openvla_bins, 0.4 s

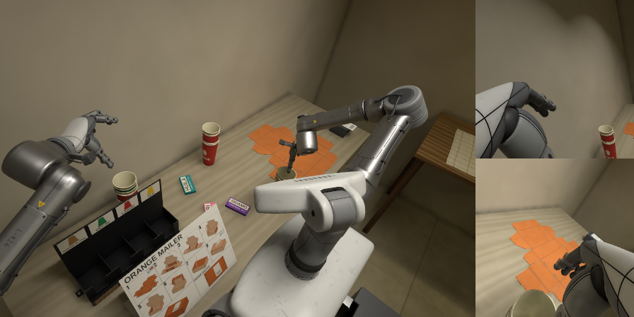R 234 10 1279, -21 68 70, 33 -62 71, 104, tips 9 -10 133, 25 112 135, 7 113 135, -11 113 131. L -337 -45 763, 25 24 94, 15 95 -28, 104, tips 9 10 133, 26 -112 135, 6 -113 135, -11 -43 72. Base. Camera 1164, 12 -72 -69

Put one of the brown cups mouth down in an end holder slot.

123 147 147 128 128 128 255 128 128 128 128 128 128 128 128 128 128 128 128 128 128 128 128 128 128 255 128 128 128 128 128 128 128 128 128 128 128 128 128 128 128
